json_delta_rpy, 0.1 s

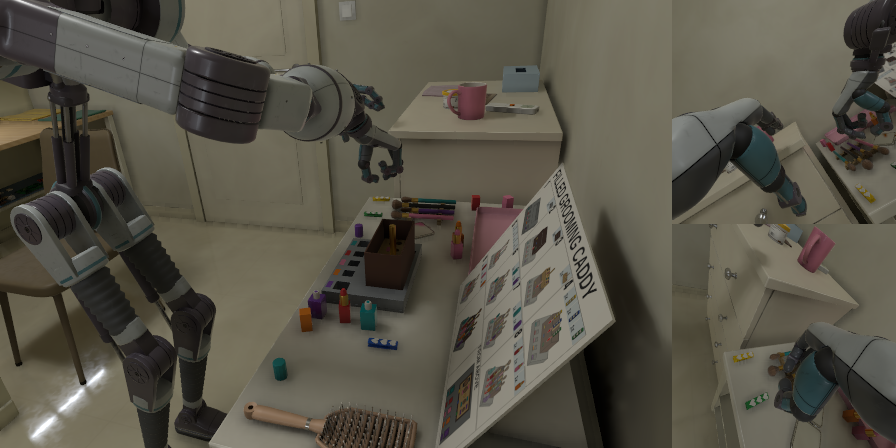R 596 305 96, -1 0 -100, 71 70 -1, 3, tips 24 41 134, 27 75 135, 8 55 93. L 491 498 206, 67 -6 -74, -74 7 -67, 119, tips 22 14 152, 30 -130 154, 6 -130 154. Base. Camera 864 -794 528, -31 84 -44, 95 31 -7

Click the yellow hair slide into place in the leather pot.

{"right": {"position": {"x": -3.1, "y": 9.6, "z": -5.4}, "rotation": {"roll": 0.0, "pitch": -0.2, "yaw": -3.8}}}
